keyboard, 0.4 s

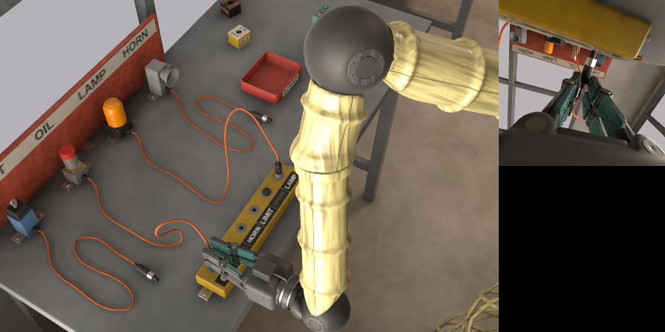R -100 1008 566, -85 6 52, -52 1 -85, 15. Camera 1953, -3 79 61, 100 4 0

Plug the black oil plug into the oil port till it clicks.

> f4 x15
